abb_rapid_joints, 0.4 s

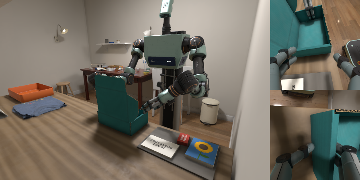R joints 35 -2 72 24 -106 -84, 587 -122 827, -2 42 -91, -3 91 42, 11, tips 0 -10 143, 12 19 146, -12 17 147. L joints 28 15 89 62 -103 5, 565 165 917, 10 -71 -69, -96 10 -24, 85, tips 0 52 146, 12 -50 147, -12 -50 147. Torso joints 672. Base. Camera 1161 514 1230, -77 -57 -29, -59 80 -2
T_ROB_R: MoveAbsJ [34.9,-2.2,72.4,24.1,-106.1,-83.7], vmax, fine, tool0;
T_ROB_R: g_MoveTo 11.2;
T_ROB_R: Set_thumb [0.0,-10.1,142.7];
T_ROB_R: Set_index [11.5,18.8,145.9];
T_ROB_R: Set_middle [-11.5,17.5,146.8];
T_ROB_L: MoveAbsJ [28.3,15.3,88.7,62.3,-103.0,5.1], vmax, fine, tool0;
T_ROB_L: g_MoveTo 84.9;
T_ROB_L: Set_thumb [0.0,51.7,145.7];
T_ROB_L: Set_index [11.5,-50.1,147.0];
T_ROB_L: Set_middle [-11.5,-50.5,146.7];
Set_torso [672.2];
Set_base [0.0,0.0,0.0];

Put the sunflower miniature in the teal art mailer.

T_ROB_R: MoveAbsJ [36.1,-2.6,73.0,23.9,-107.3,-81.9], vmax, fine, tool0;
T_ROB_R: g_MoveTo 18.6;
T_ROB_R: Set_thumb [0.0,-18.0,144.7];
T_ROB_R: Set_index [11.5,18.6,146.0];
T_ROB_R: Set_middle [-11.5,19.0,146.9];
T_ROB_L: MoveAbsJ [28.3,15.4,88.7,62.3,-102.9,5.1], vmax, fine, tool0;
T_ROB_L: Set_thumb [0.0,51.0,145.7];
T_ROB_L: Set_index [11.5,-49.7,146.4];
T_ROB_L: Set_middle [-11.5,-50.9,146.6];
